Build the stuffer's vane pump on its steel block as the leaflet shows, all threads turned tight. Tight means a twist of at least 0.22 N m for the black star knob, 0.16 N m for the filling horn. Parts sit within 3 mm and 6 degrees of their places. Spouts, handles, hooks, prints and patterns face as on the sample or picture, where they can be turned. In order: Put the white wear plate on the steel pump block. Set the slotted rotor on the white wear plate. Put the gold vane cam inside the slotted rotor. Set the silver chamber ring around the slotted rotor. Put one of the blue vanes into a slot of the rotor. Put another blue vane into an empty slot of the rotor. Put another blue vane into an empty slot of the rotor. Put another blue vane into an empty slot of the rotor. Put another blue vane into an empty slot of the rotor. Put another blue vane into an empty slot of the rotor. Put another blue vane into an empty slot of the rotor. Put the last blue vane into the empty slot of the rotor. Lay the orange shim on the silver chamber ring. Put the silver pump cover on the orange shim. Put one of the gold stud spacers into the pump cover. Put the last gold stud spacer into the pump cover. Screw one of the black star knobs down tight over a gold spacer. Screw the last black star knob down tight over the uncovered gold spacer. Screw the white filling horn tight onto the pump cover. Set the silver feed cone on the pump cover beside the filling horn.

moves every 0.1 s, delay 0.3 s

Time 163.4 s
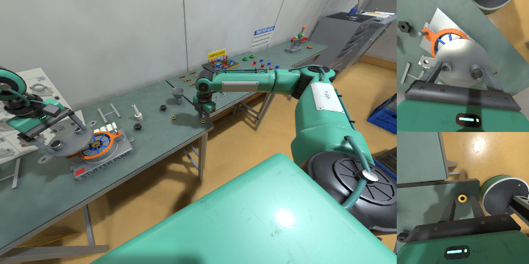C550 R509626376500600500567500426038e599560354 L390592319500600501456501410101e352553234

L508507507501518500500e504503510
Re498502501 L505510503500515500500e503506508
L502510501500511500500e502506505
L501506499500506500500e501503502
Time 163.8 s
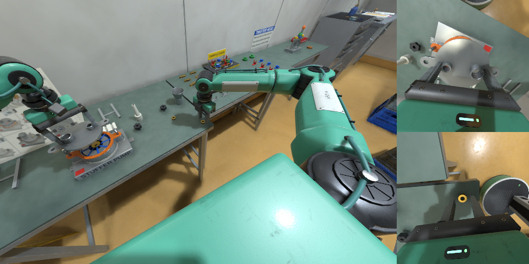C550 R509626376500600500567500426038e599560354 L395592324500600501433501425101e354552241

hold
hold
hold
hold
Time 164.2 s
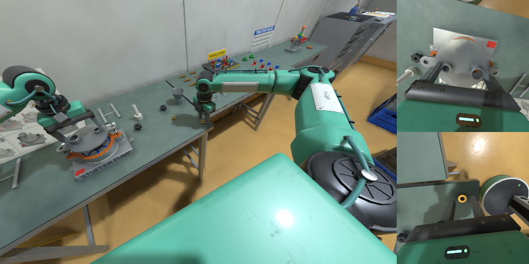C550 R509627376500600500567500426038e599561354 L397598326500600501422501438101e355555242

L500496498500501500500
hold
L500496498
hold
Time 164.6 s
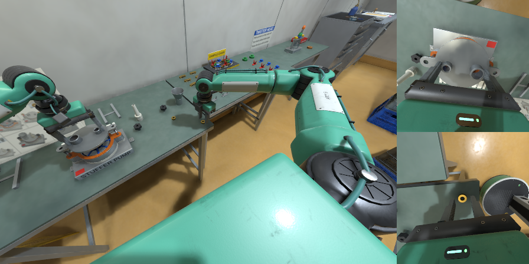C550 R509627376500600500567500426038e599561354 L397598326500600501422501438101e355555242

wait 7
L500496498
L500497498
L500498499
L500500499
L500501499
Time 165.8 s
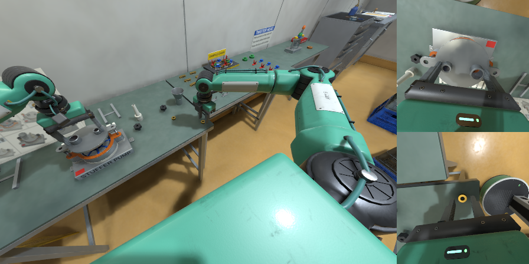C550 R509627376500600500567500426038e599561354 L396598325500600501421501439101e355555242

L500502498
L501501499
L501501498
L501501499
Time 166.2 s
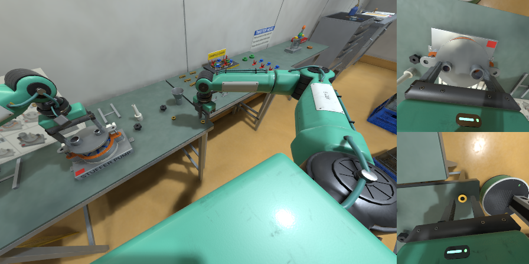C550 R509627376500600500567500426038e599561354 L396600326500600501421501439101e355555242

L500502498
L500502499
L501502499
L501502499
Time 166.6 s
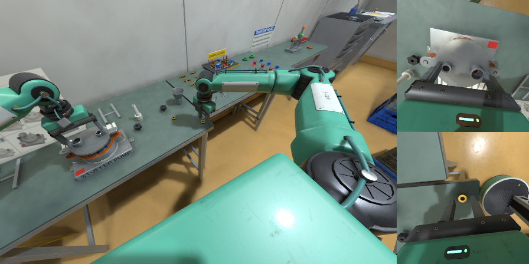C550 R509627376500600500567500426038e599561354 L396602326500600501421501439101e355557242

L501502498
L500501498
L500501498
L500502499
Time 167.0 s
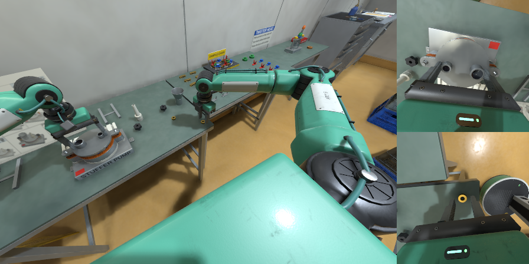C550 R509627376500600500567500426038e599561354 L396605326500600501421501439101e355558242

L501502499
L501500499
hold
hold
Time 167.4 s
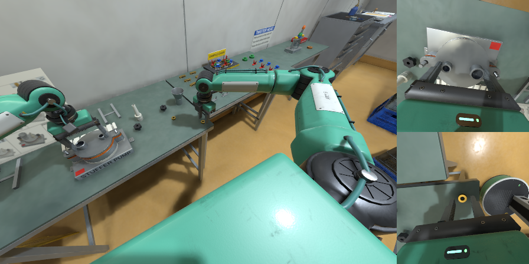C550 R509627376500600500567500426038e599561354 L396608326500600501421501439101e354559242

L500496498501500500510
L500499498
hold
hold
hold
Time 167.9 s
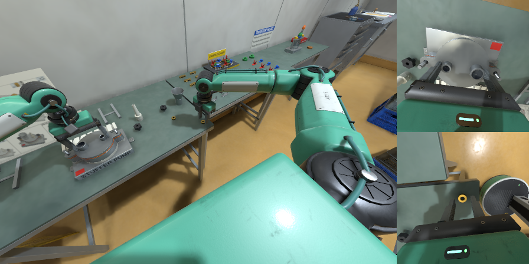C550 R509627376500600500567500426038e599561354 L396608326500600501421501439108e354559242

hold
hold
hold
hold
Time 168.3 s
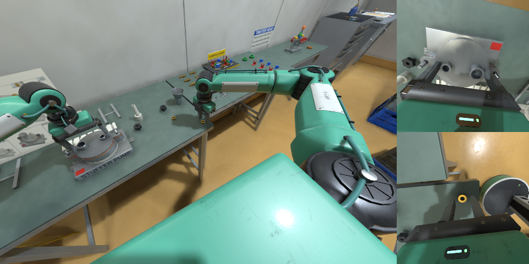C550 R509627376500600500567500426038e599561355 L396608326500600502421501439110e354560241

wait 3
R500501499 L500491499500499501500
R500503500 L499481498
R500507500 L496468492
R500509500 L491460483
R500508499 L484460471499500500500
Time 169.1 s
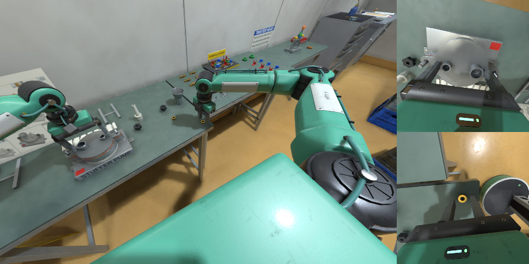C550 R509627376500600500567500426038e599561355 L396606326499600502422500438110e354559242

R500505498 L478469463
R500503499 L477480461
R500500499500500500462 L480491465
L488503478
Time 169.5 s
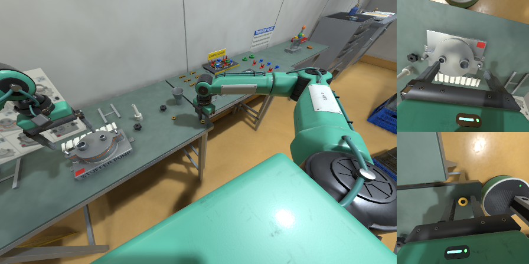C550 R509631376500600500567500426038e598562355 L391592317499600501422500438110e352553236

L495512490
L500511498e500502499
hold
hold
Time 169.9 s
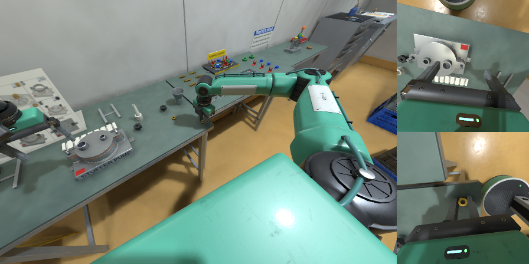C550 R509631377500600499567500426023e598563355 L385590306499600501422500438110e348553222

hold
R498492498
R493485496e491493504
R477481491500501500500e481492509
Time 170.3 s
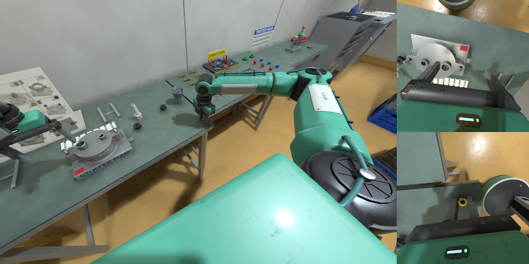C550 R509630377500600499567500426023e598562355 L385591306499600501422500438110e348552221

R462482485e467494514
R453483481500501500500e458496516
R450483481500501500500e455496515 L499499499500500499500
R450484480500502500500e453497513
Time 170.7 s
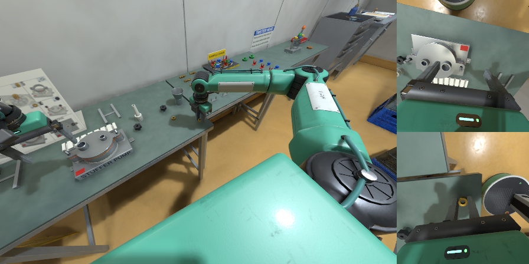C550 R502626374499600499566500425023e595561356 L384592306499600501422500438110e348552221

R450484480e450494511
R451484480
R451485480500501500500
R451483481500502501500
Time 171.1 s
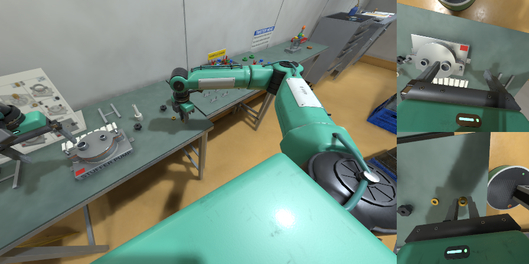C550 R482620366500600499565499424023e577560362 L384592306500600500422500438110e348553221

R451484481
R452485481500501501500e449492498
R451485480500501500500e448490495 Le501502503
R451484480501502500500e447489491
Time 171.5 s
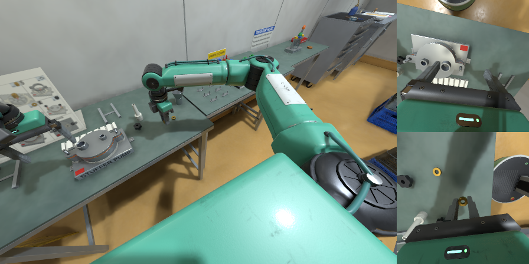C550 R461612358499600498563499423023e557556364 L384591306500600500422500438110e349552221

R451485480 Le501506504
R451483481500501501500
R452483481500501501500 L502498499
R455487482500501501500
